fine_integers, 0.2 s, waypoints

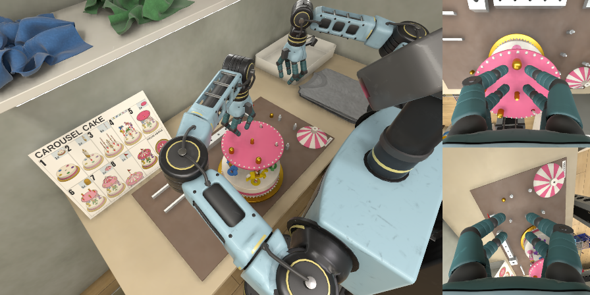R 426 -391 1118, 0 0 -100, -93 36 0, 31, tips 18 -24 131, 19 24 131, -19 24 131, -19 -24 131. L 437 -90 1087, 0 0 -100, -10 -100 0, 25, tips 19 21 131, 19 -20 131, -19 -20 131, -19 20 131. Base. Camera 108 334 1664, 43 -44 -79, -76 -65 -6
42618,-39065,111782,17772,-25868,3,3144,1848,-2412,13096,1857,2352,13088,-1857,2360,13093,-1857,-2403,13109,43715,-9009,108747,31344,-1541,-56,2475,1855,2065,13144,1857,-2030,13137,-1857,-1957,13093,-1857,1969,13080,0,0,0

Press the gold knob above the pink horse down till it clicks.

42620,-39043,111787,17886,-25926,64,3202,1849,-2440,13136,1857,2389,13096,-1857,2397,13101,-1857,-2372,13117,43845,-9161,108747,31342,-1540,-58,812,1855,1065,13049,1857,-1088,13041,-1857,-1172,13099,-1857,1343,13080,-5,47,3
